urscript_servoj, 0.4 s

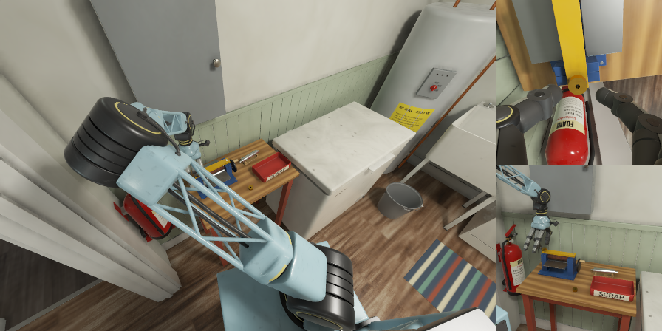R joints -57 51 -51 97 48 56 160, 700 276 181, -1 1 -100, -99 -13 1, 42, tips 0 -34 176, 30 125 157, 0 31 179, -30 124 157. Torso joints 567. Camera 16 183 916, 64 -18 -75, -27 -96 0
servoj([-0.9965, 0.8955, -0.8825, 1.6992, 0.8372, 0.9723, 2.7921])
rq_move(185)
set_thumb([0.000, -0.034, 0.176])
set_index([0.030, 0.125, 0.157])
set_middle([0.000, 0.031, 0.179])
set_ring([-0.030, 0.124, 0.157])
set_torso([0.567])

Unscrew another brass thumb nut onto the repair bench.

servoj([-0.9830, 0.9175, -0.8606, 1.7022, 0.8566, 0.9455, 2.7786])
rq_move(184)
set_thumb([0.000, -0.033, 0.176])
set_middle([0.000, 0.032, 0.178])
